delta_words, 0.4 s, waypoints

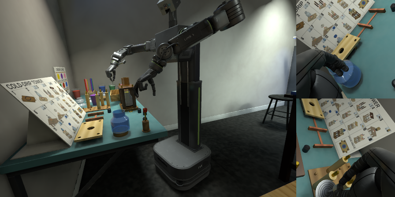R -292 83 1067, -1 100 0, -57 -1 -82, 3, tips 13 27 105, 14 48 105, 6 37 56, -8 35 50, -18 34 45. L -21 127 612, 0 100 0, 100 0 3, 65, tips 13 0 105, 20 -78 105, 5 -78 105, -8 -34 55, -18 -33 50. Base. Camera 1032, -2 24 97, 100 7 0

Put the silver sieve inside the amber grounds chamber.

R right 109 up 98 near 94 ccw 5 close 3t501507498i501494498m500500500r500500500l500500500 L right 0 open 1t500500500i500500500m500500500r500500500l501500499 B500500500
